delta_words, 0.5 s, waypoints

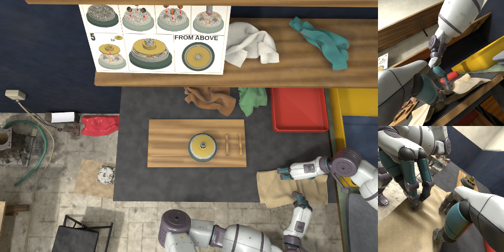R 454 1189 95, -1 100 -1, -100 -1 -4, 54, tips 21 21 153, 30 96 155, 6 96 154. L 459 1164 -2, 18 71 68, -18 71 -68, 0, tips 21 -49 154, 32 -63 155, 6 -61 154. Base. Camera 1209, 0 97 26, 100 0 0

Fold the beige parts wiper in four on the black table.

R down 2 tipaway 0 close 23t501514499i500489499m500493500 L right 0 open 1t503475490i497517493m501507496 B500500500
